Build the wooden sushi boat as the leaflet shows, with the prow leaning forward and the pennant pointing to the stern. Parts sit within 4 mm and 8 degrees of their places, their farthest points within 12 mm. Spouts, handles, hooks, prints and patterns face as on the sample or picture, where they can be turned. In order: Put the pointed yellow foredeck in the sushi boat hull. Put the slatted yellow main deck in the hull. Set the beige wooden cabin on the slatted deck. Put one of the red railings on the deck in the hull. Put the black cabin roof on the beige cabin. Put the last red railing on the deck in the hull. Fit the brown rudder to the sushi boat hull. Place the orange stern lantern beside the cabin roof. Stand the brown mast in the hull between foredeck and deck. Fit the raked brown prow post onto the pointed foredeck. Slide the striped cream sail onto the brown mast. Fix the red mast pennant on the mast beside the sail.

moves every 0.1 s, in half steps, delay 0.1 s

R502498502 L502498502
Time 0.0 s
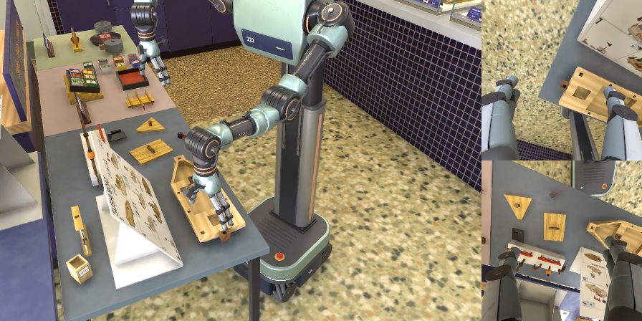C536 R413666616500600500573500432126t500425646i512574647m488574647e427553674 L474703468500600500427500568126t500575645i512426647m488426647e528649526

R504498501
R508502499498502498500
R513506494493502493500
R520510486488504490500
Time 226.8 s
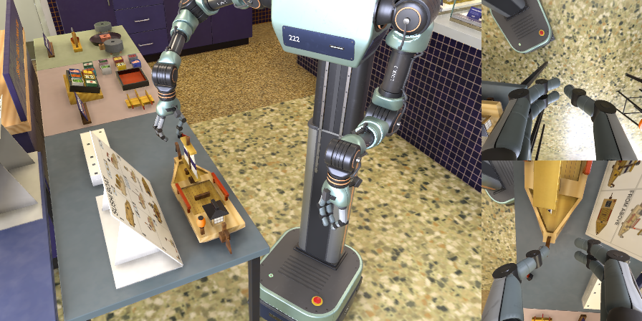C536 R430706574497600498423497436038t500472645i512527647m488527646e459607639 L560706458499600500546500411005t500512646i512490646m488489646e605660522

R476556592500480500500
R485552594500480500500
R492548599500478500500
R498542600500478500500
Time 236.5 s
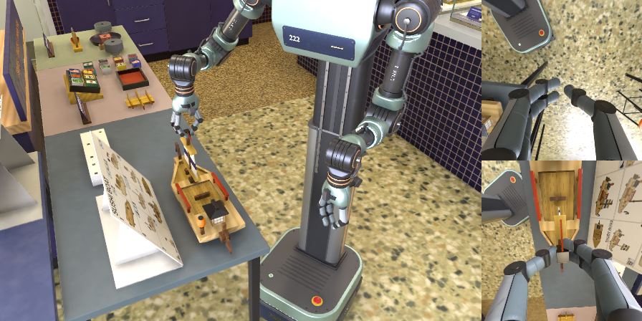C536 R452686547496600499410496457008t500486645i512507646m488516646e477643621 L560706458500600500546500411005t500512646i512490646m488489646e605660522

R502508502
R502510502
R502510502
R502510500
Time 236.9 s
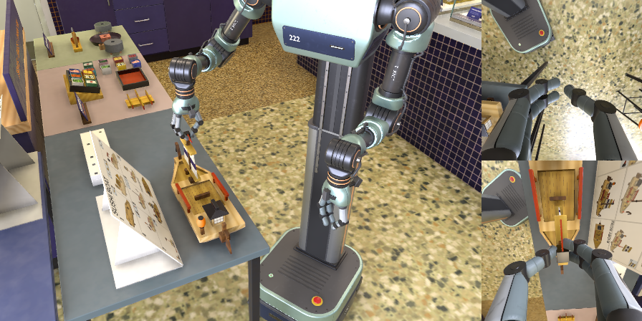C536 R452688547496600499410496457008t500486645i512507646m488516646e479644621 L560706458499600500546500411005t500512646i512490646m488489646e605660522

R502510500
R502508502
R502506502
R502506502
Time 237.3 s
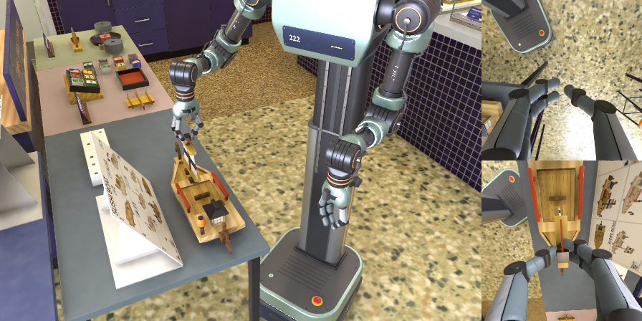C536 R452690547496600499410496457008t500486645i512507646m488516646e480645621 L560706458499600500546500411005t500512646i512490646m488489646e605660522

hold
hold
R501502504
R503500506t500516493i500486493m500486495
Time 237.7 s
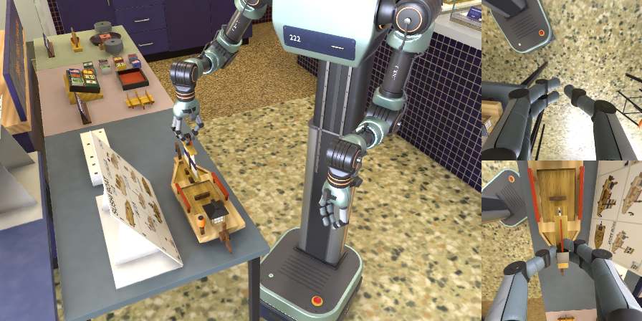C536 R452690547496600499410496457008t500486645i512507646m488515646e480645621 L560706458499600500546500411005t500512646i512490646m488489646e605660522

R503500504t500506498i500495498m500495499
Rt500499500i500501500m500501500
R502500502t500498500i500502500m500502500
Rt500497500i500503500m500503500
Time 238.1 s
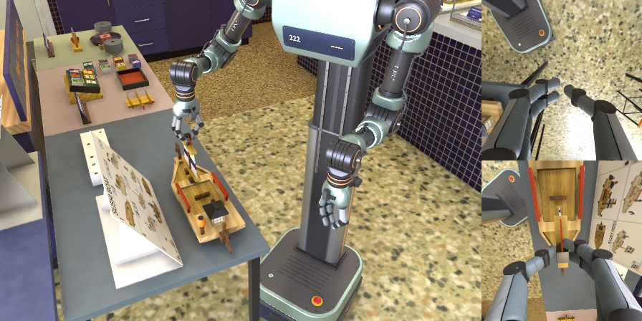C536 R452690547496600499410496457012t500484645i512509646m488517646e480644621 L560706458500600500546500411005t500512646i512490646m488489646e605660522

Rt500496500i500504500m500504500
Rt500491500i500514500m500508500
Rt500494500m500506500
Rm500503500
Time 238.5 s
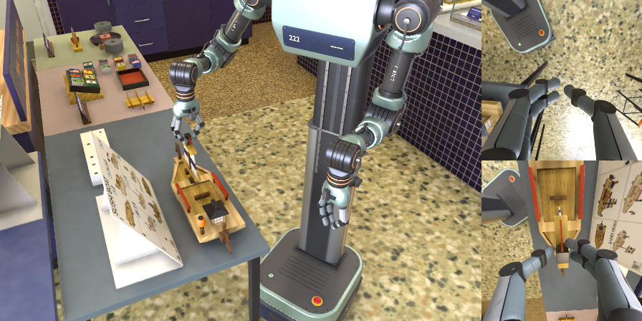C536 R452690547496600499410496457027t500476645i512519646m488523646e480644622 L560706458500600500546500411005t500512646i512490646m488489646e605660522

hold
hold
hold
R502488502
R502476502
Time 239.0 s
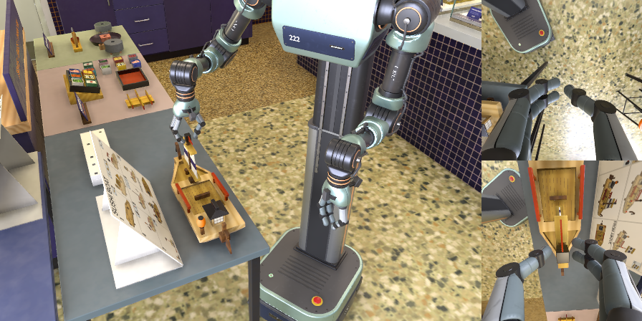C536 R452690547496600499410496457031t500476645i512523646m488524646e479644622 L560706458500600500546500411005t500512646i512490646m488489646e605660522

R502456502
R504438501
R502418500
R502408500
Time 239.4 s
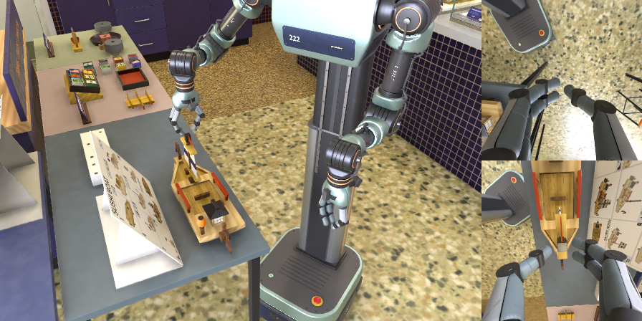C536 R452678547496600499410496457031t500476645i512523646m488524646e470637623 L560706458499600500546500411005t500512646i512490646m488489646e605660522

R502408502
R505424503
R504456501
R502482502
